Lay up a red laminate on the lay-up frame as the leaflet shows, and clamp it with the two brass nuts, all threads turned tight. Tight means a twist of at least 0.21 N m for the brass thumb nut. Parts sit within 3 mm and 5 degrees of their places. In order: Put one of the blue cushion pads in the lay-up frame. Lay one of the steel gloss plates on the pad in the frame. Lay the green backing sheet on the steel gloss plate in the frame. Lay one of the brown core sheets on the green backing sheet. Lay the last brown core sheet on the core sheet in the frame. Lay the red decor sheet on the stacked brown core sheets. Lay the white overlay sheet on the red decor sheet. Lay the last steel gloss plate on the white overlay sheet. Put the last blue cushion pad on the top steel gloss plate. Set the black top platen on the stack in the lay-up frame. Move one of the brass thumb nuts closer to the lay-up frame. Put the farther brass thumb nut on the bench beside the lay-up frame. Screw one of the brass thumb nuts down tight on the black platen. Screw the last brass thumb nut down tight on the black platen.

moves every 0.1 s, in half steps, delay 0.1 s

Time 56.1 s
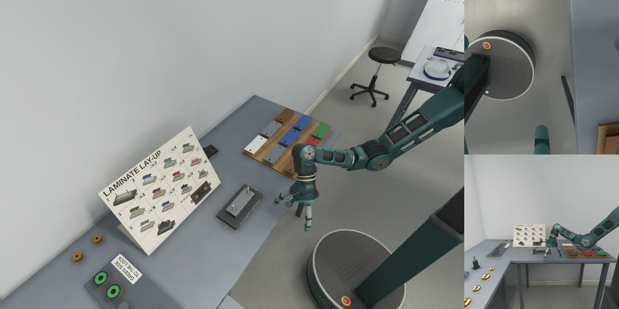C546 R558712386496600499477500597148t500416653i573542653m427542653e622665411

hold
B505500504
B517500513
B534501525
B547501536
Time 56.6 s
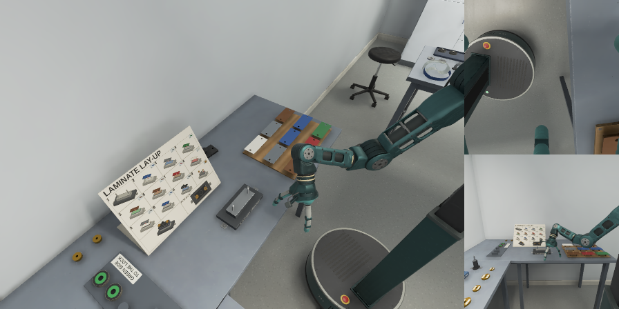C546 R557712386495600499475500597148t500416653i573542653m427542653e620665412

B555502541
B555502541
R499500498 B549502536
B536501526
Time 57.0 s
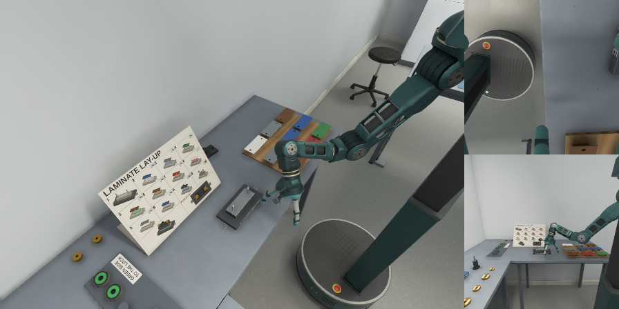C546 R545713392496600498464501593148t500416653i573542653m427542653e607665422

R507498491 B520500514
R507498495
hold
hold
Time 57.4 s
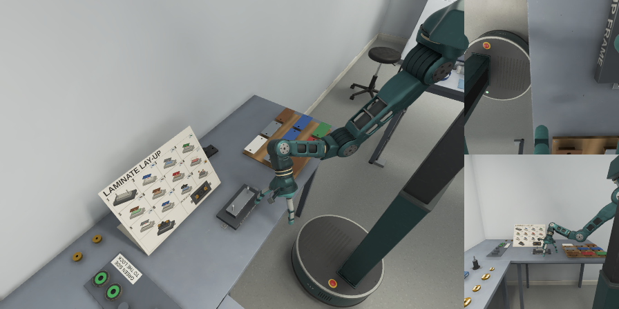C546 R542713392496600498460500592148t500416653i573542653m427542653e600665427

hold
hold
hold
hold
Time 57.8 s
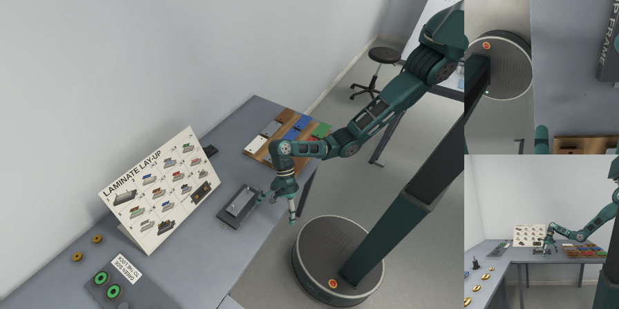C546 R542713392496600498460500592148t500416653i573542653m427542653e600665427

hold
R503498501
R505498517499506503500t500506500i495497500m505497500
R508498536499514503500t500512500i490494500m510494500
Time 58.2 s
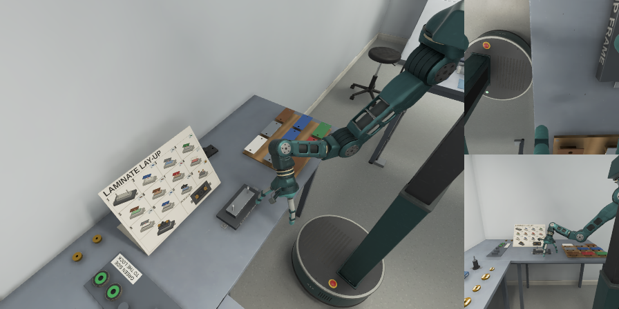C546 R542712392496600498461500592148t500416653i573542653m427542653e600665427

R514496561498524505500t500511500i490494500m510494500
R519492579496532506500t500509500i491495500m509495500
R523492590495536509500t500506500i491495500m509495500
R524492592497536508500t500505500i491495500m509495500
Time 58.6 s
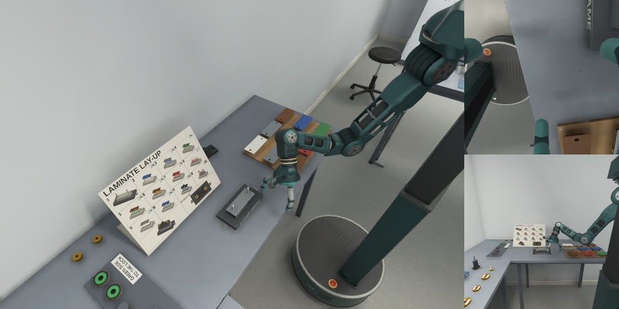C546 R545711406492600497479501598123t500430653i560535653m440535653e608670433

R523492594497538508500t500505500i497498500m503498500
R523494594497538508500t500507500i497498500m503498500
R523496594497538510500t500501500i499500500m501500500
R523496594499538509500t500505501i486492500m514492500
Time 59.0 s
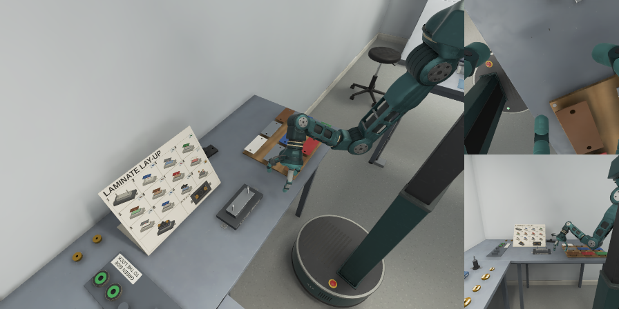C546 R550710426484599497505504600109t500437653i554531653m446531653e620676441

R523494594499538507500t500499500i499499500m501500500
R522494597500538504500t500504499i500500499m500500499
R522496597500538500500t500502499
R522498597499540498500
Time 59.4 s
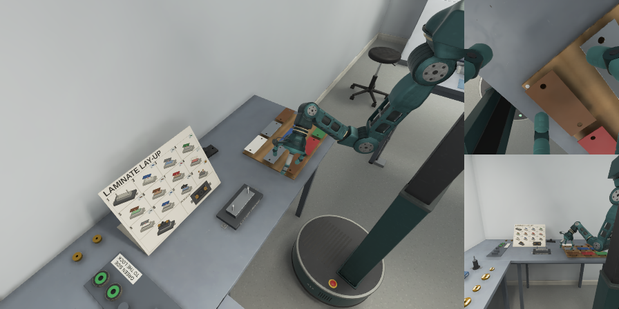C546 R555708446479598500532506594102t500439653i551529653m449529653e630678445

R519496596499540496500
R520496593499538492500
R520496593498536490500
R520498593497536488500
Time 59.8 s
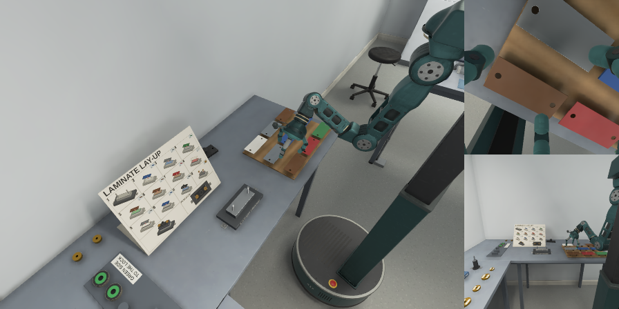C546 R559708466484599504557506582103t500440652i552530652m448530652e632678449

R520500593496538489500
R518500592496538491500
R518500594496538491500
R520502593496536489500
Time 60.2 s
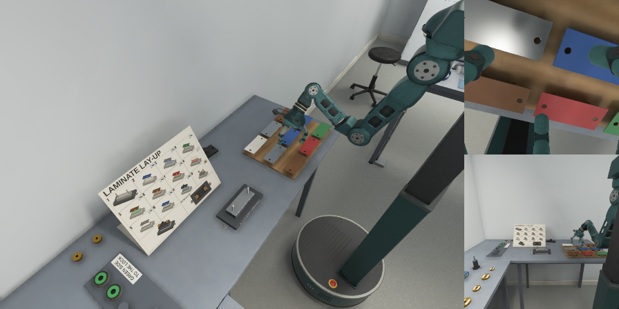C546 R563708485492600503578504563103t500440652i552530652m448530652e629677455

R521514589494536490500
R517524579494532491500
R512532556498522494500
R506534530501510497500
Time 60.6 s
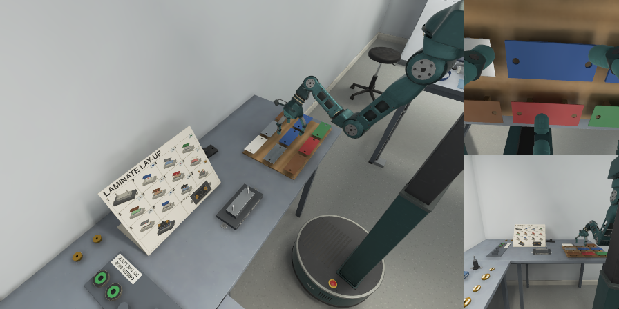C546 R567711503499600499591501542103t500440652i552530652m448530652e626674463

R504524509502504499500
hold
hold
R500500500
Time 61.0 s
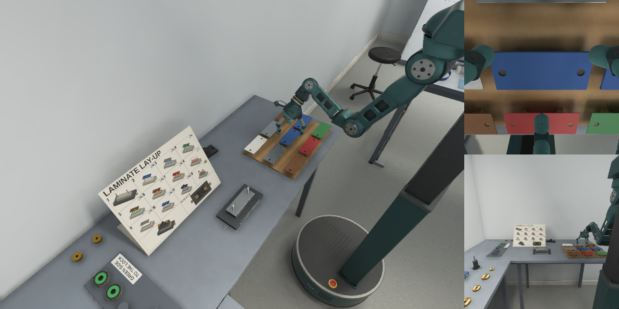C546 R568715505500600500592500539103t500440652i552530652m448530652e627674464

R498502501t500504500i497498500m503498500
R498512501t500505500i494497500m506497500
R498524501t500503500i498499500m502499500
R498532501t500503500i495497500m505497500
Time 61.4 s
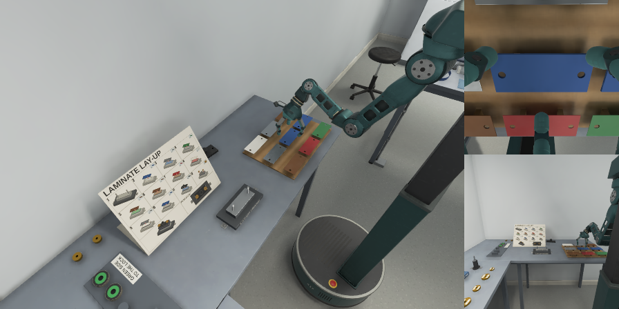C546 R568717505500600500592500539095t500444652i548528652m452528652e627674464

R498534501t500499500i501501500m499501500
R498532501t500499500
R500526500t500499500
R500516500
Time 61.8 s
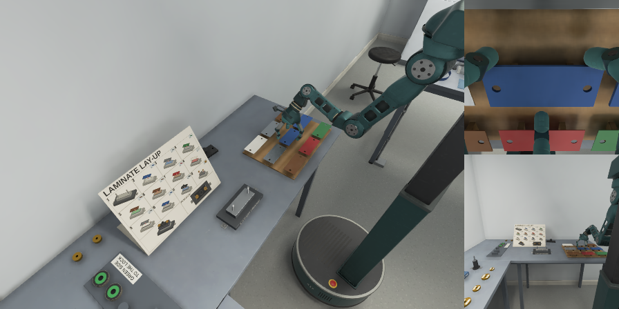C546 R568724505500600500592500540095t500444652i548528652m452528652e627675464

hold
hold
hold
Rt500510500i494496500m506496500
hold
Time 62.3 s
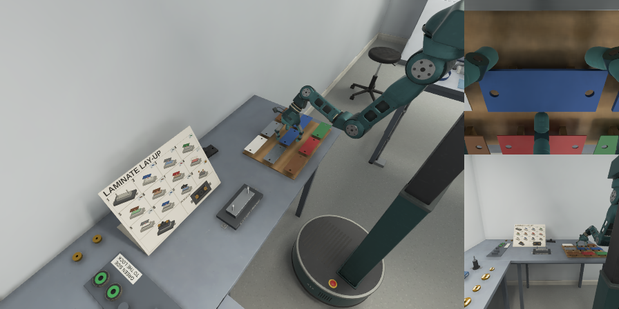C546 R567725505500600500592500540096t500444652i549528652m451528652e627675463

Ri494496500m506496500
Ri495497500m505497500
hold
Rm504498500
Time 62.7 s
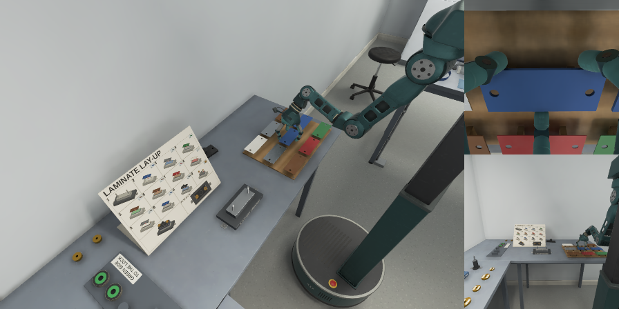C546 R567725505500600500592500540080t500453653i542524652m458525652e627675463

Rt500502500i497498501m505497501
Rt500503500i496498501
hold
Rt500503499i495497500m506496499
Ri495497499
Ri496498499
R502496499
R499480496
R493462488501500504500
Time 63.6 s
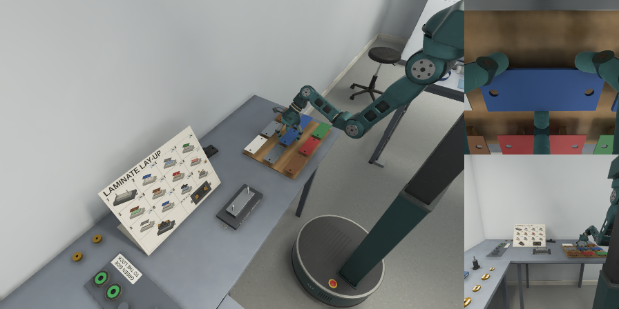C546 R568725505500600500592500540077t500454652i540523653m458524653e627675463

R481444464507500512500
R472438440513500521500
R461444419516500530500
R454456408516498535500
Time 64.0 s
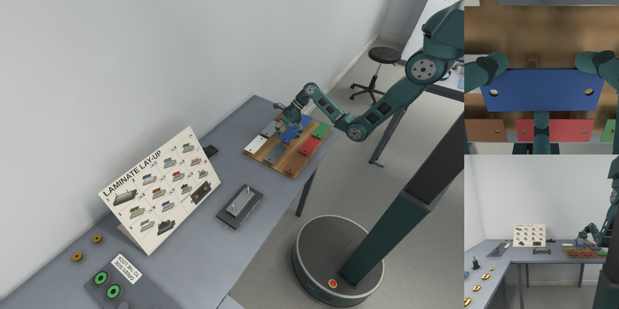C546 R564714499492600505592505540077t500454652i540523653m458524653e630677458

R453466405510498537500
R452472407507498538500
R452476407503498540500
R452478407500498537500
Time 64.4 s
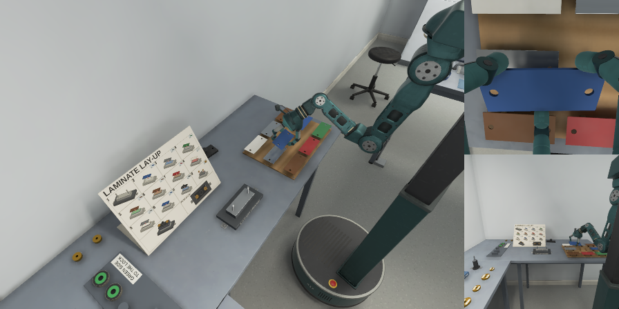C546 R553706480467593514587525542077t500454652i540523653m458524653e640680446

R449480406493496531500
R447480407490496523500
R445482406487496512500
R444482404485496500500
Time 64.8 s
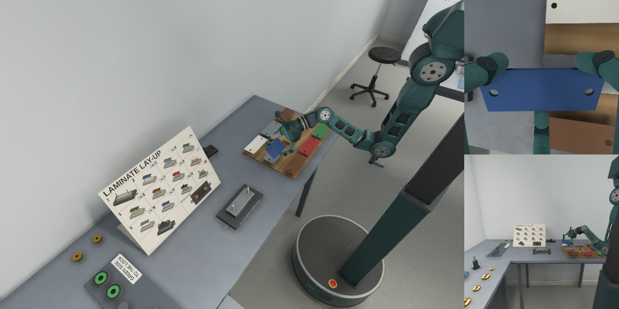C546 R542702460447584510579544542077t500454652i540523653m458524653e646680441

R441482403485496484500
R442484405486496471500
R442486405490496463500
R441490403492498460500
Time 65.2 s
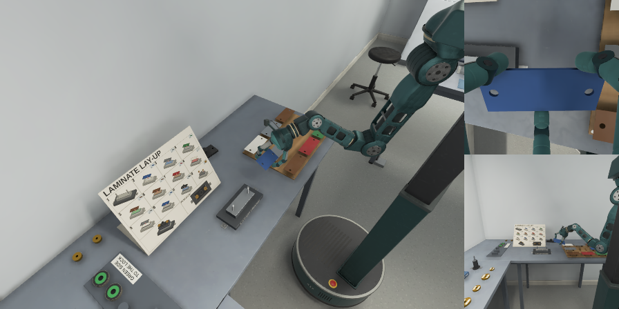C546 R531698440455589501582541540077t500454652i540523653m458524653e632679442

R441492401495500461500
R441494403498500462500
R444502404503500464500
R450508412504500468500
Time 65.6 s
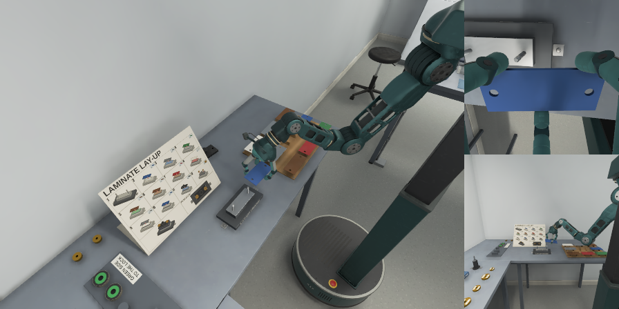C546 R519697419482598497590518540077t500454652i540523653m458524653e606669435

R464518437504500477500
R479524463502500488500
R492520486
hold
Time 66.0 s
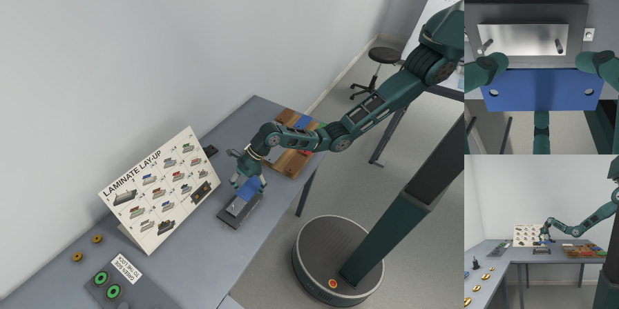C546 R511701405500600500592500540077t500454652i540523653m458524653e591657427

hold
hold
R489508500499500498500
R475518497
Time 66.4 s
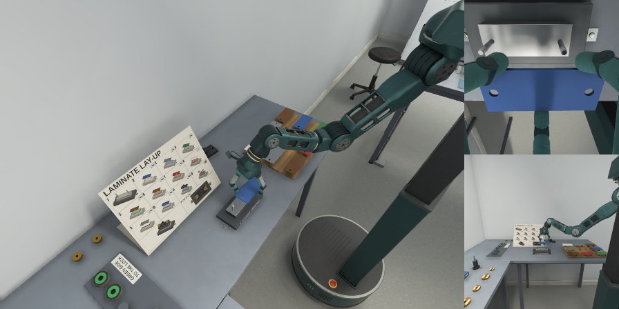C546 R511701405499600500592500540077t500454652i540523653m458524653e591657427

R462524498499500498500
R459528499499500498500
R466524501499500498500
R480520499
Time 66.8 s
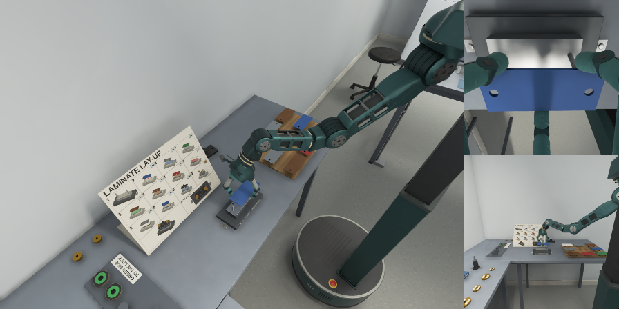C546 R505706405502600500592499540077t500454652i540523653m458524653e584651426

R491512499500500500500
hold
hold
hold
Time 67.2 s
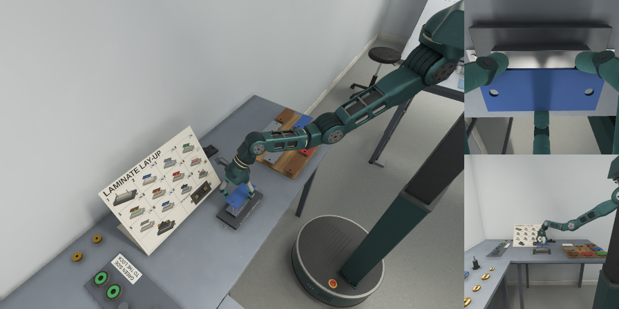C546 R502709405503600500592498540077t500454652i540523653m458524653e581646426

R501504502
R501508502
R503512501
R502516499
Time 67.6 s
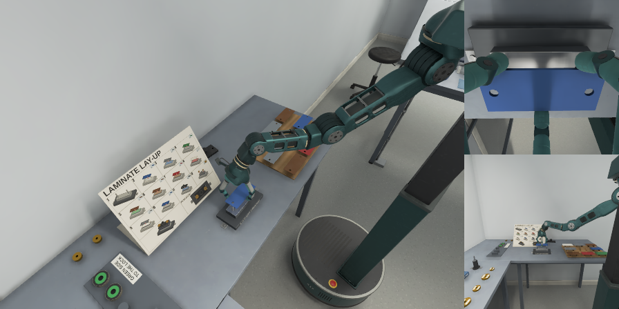C546 R502710405502600500592498540077t500454652i540523653m458524653e581647426

R502526499
R500534500
R500540500
R498540501
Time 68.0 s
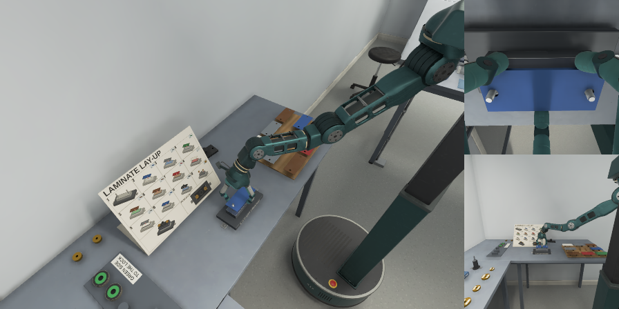C546 R502716405503600500592498540077t500454652i540523653m458524653e581646426

R498530501
R500520500
R500510500
hold
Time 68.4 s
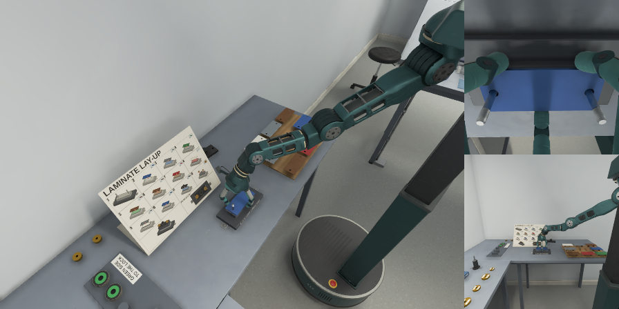C546 R502722405503600500592498540077t500454652i540523653m458524653e578642425

hold
Rt500499501i500500499m501499500
R500500500500502500500t500499500i500500499
Ri501500500m499500500
R500496500500500500500t500499500
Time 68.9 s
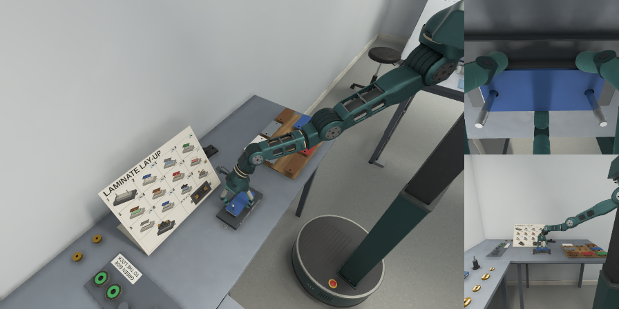C546 R502722405502600500592498539078t500453652i541524652m457525653e578641425

R501482502t500498500i502501501m499501500
R505466507t500497500i502501500m498501500
R512460519500502506500t500494500i505503500m495503500
R520458529498504512500t500489500i509505500m491505500
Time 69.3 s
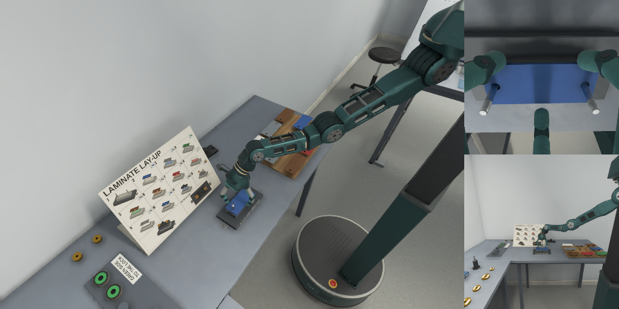C546 R502718405502600500592499539083t500451652i543525653m456525653e580645426

R528464538498504516500m493504500
R535470550499504520500i506503500
R541478563499506524500m499501499
R542484572498508527500
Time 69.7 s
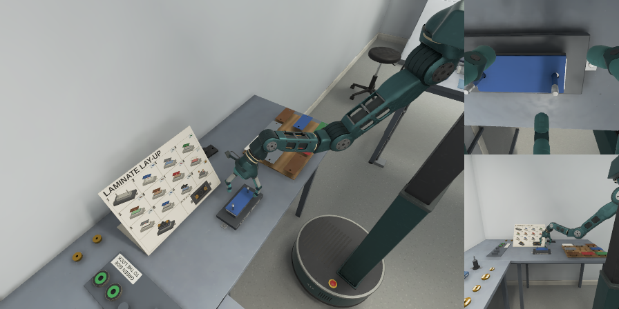C546 R508711414489599499593511536101t500441652i551529653m449530653e594660431

R539486575498508527500
R531486578497508525500
R525486578497508525500
R519486581498508527500
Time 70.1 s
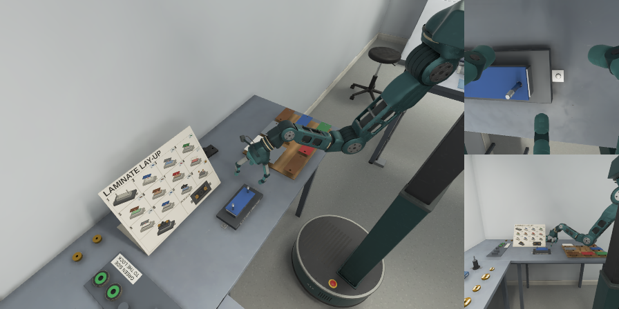C546 R515707430470595498591530530102t500441652i551530653m449530652e611672438

R513486581500508526500
R507486581500508526500
R502486581498508527500
R496486581498508527500
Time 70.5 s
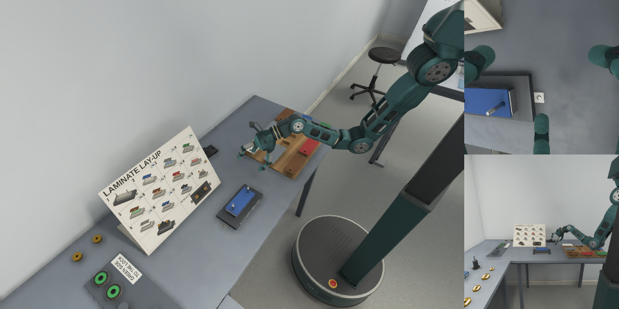C546 R517704447452588499585547525102t500441652i551530653m448530652e622676443

R487488581498508527500
R479488577498508527500
R477488572500508526500
R480490558500506522500
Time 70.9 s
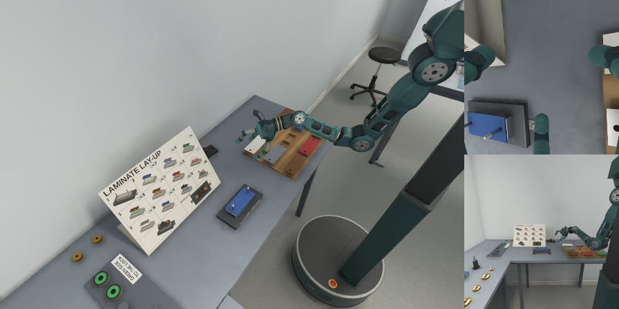C546 R514701463436577500575563519102t500441652i551530653m448530652e626677447

R487494542500504515500
R493496520
hold
hold
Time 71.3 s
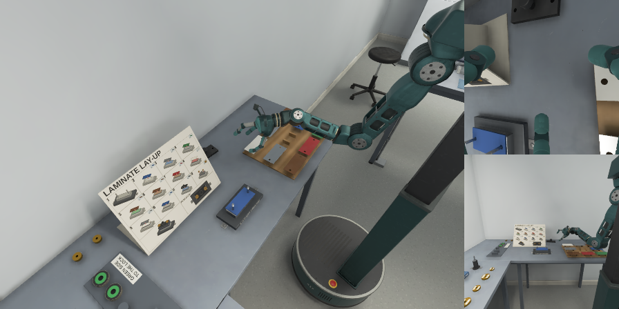C546 R511699471429571502570569517102t500441652i551530653m448530652e626677449

R500500500
R500500500
R500498500
R500490500e500490500
R500480500e500478500
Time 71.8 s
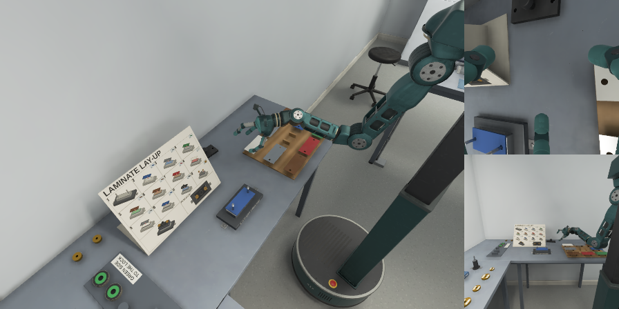C546 R511699471429571502570569518102t500441652i551530653m448530652e625677449

R500474500e500474500
R502484499e502482499
hold
hold
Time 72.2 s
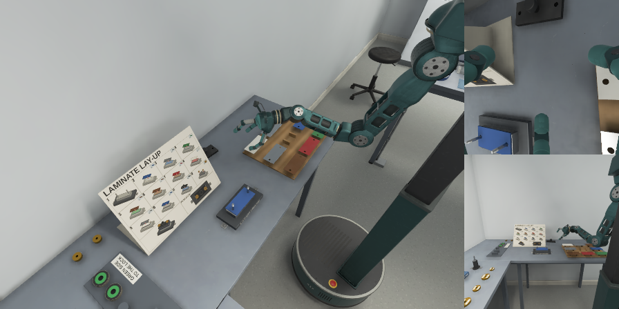C546 R511695470429571502570569518102t500441652i551530653m448530652e625673449

hold
hold
R510502515500498496500
R523508536503496490500
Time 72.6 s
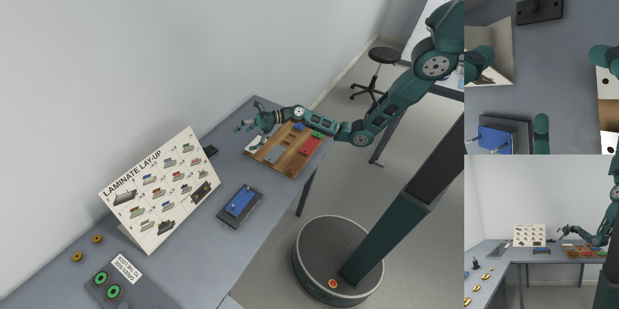C546 R511695471430571502570569518102t500441652i551530653m448530652e626673449

R537514560507494484500
R548518578509492479500
R557522589509490475500
R558524591510490472500
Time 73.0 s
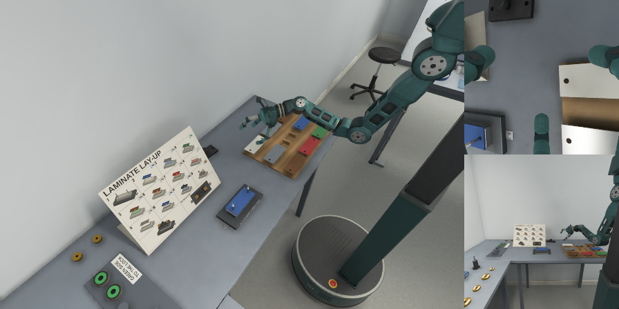C546 R520698484439579502577559524102t500441652i551530653m448530652e626672453

R557526587508490467500
R553524582507492463500
R548524576504494462500
R541524570501494461500
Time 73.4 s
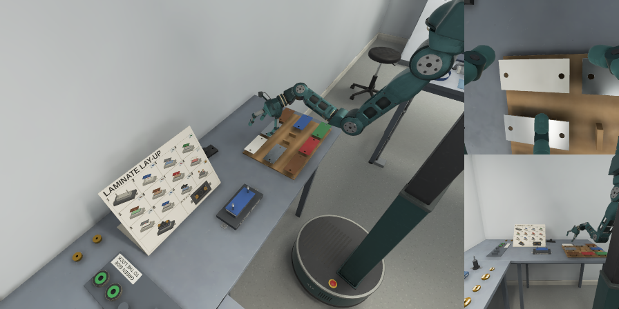C546 R532704502459591503586538533102t500441652i551530653m448530652e622669462

R540524568499494460500
R540524566500492461500
R537534559498492464500
R531542550497494467500
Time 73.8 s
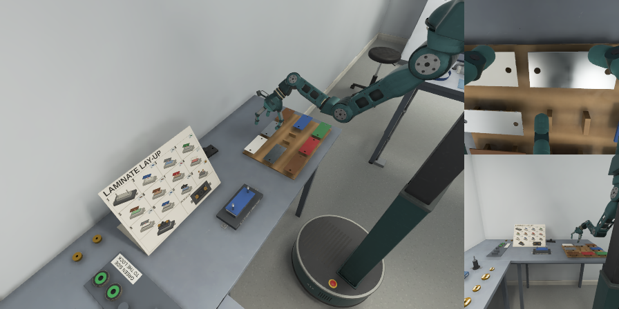C546 R541710516485599501592514537102t500441652i551530653m448530652e614662474

R520546533498496475500
R511540517499498487500
R504526505
R502508499502500499500
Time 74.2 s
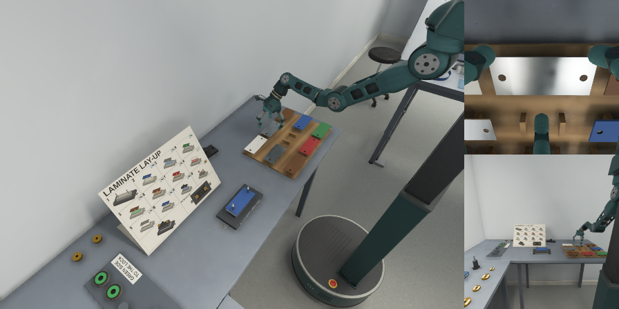C546 R546719522500600499592500539102t500441652i551530653m448530652e608654482

R500500500
hold
hold
R498512501t500503500i498499499m503498500
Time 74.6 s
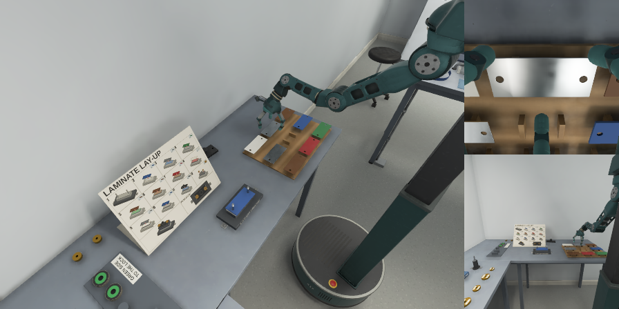C546 R546719522500600500592500540102t500441652i551530653m448530652e608654482

R498526501i497498500m504498500
R497530499t500509500i491495500m510494500
R498526501t500501500i498499500m502499500
R500516500t500505500i491495500m508496500
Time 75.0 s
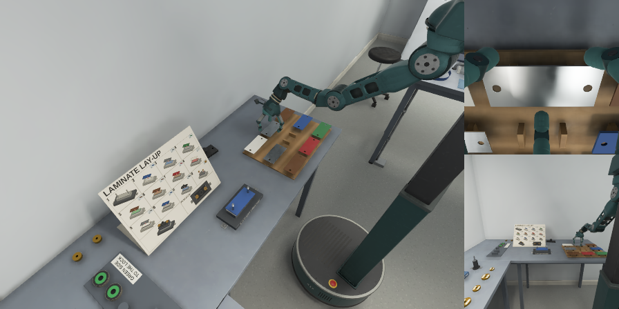C546 R545724522500600500592500539090t500446652i546527653m455526652e607653482

Rt500497500i503502500m496502500
hold
hold
Rt500508500i494496500m506496500
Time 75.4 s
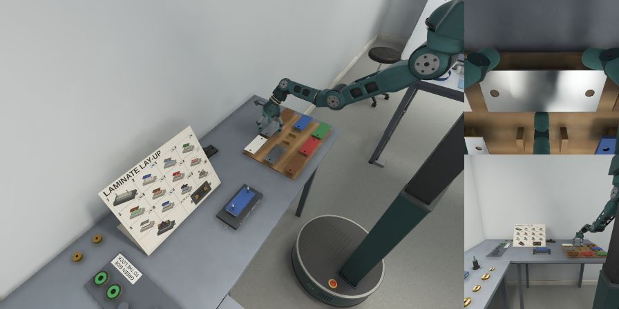C546 R545725522500600500592500539093t500445652i547527653m453527652e607652483

Rt500509500
hold
Rm504498500
Rt500502500i498499499m505497500
Rt500503500i497498499m507496500
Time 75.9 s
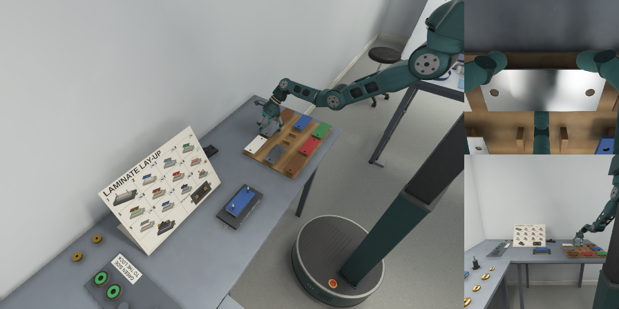C546 R545725522500600500592500539078t500453652i541524652m458524653e607652483

Rt500505500i496498499m508495499
Rt500505500i495497499m509495499
Rt500505500
Ri495497500
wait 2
R499480498
R497460493499498503500
R488444475498496512500
